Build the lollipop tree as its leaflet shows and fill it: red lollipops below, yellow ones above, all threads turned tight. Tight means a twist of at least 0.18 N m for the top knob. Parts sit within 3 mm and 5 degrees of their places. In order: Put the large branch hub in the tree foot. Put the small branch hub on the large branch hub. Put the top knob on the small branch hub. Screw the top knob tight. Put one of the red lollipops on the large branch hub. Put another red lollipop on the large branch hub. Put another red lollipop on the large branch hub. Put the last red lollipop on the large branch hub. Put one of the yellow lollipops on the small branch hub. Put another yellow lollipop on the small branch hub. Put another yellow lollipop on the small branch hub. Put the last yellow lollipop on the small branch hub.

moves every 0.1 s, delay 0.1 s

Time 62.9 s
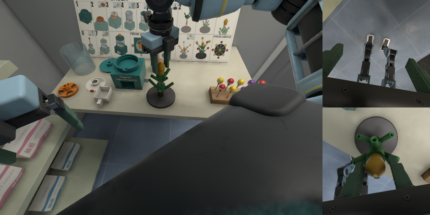C555 R496576348500600499560501580044e572518336 L440562274500600500584500554110e382503223

R500500500500447501500e500504501
R500500500500447501500
R500500500500448501500
R500500500500448501500e500504501
R500500500500447501500
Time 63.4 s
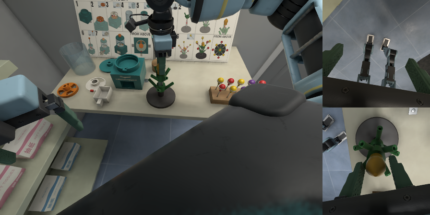C555 R496576348500600499467501595044e572521337 L440562273500600500584500554110e382503223

R500500500500447501500e500504501
R500500500500447501500
R500500501500448501500e499504501
R500501500500448501500
R500500500500447501500e501501500
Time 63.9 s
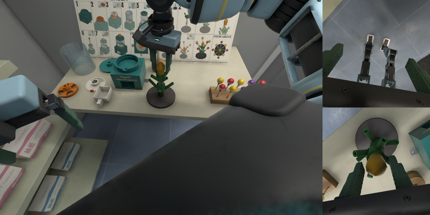C555 R496576348500600499403500525044e572524337 L440562273500600500584500554110e382503223

R500499500500451501500
R500500500500470501500
R500501500500489500500
hold
hold
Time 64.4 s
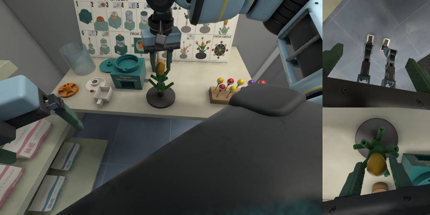C555 R496576348500600499402500478044e572524337 L440562274500600500584500554110e382503223

R500500500500500500480
hold
hold
hold
R501500500500504500500
